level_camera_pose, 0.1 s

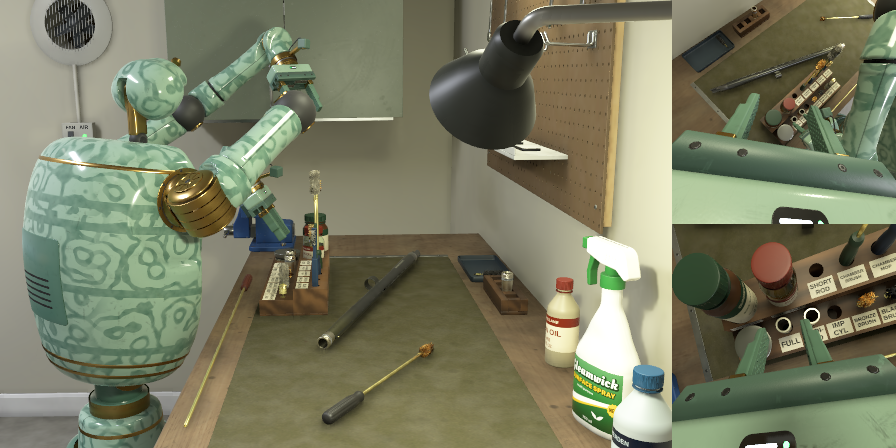R -137 378 1731, 56 83 -6, -10 0 -99, 41. L -76 76 1816, 40 75 -53, -81 2 -58, 61. Base. Camera 1397, 0 20 98, 100 1 0
R466595683556583494490500401041 L481519704540575447419502442061 B500500500

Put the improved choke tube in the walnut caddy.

R472583680552585494487501401041
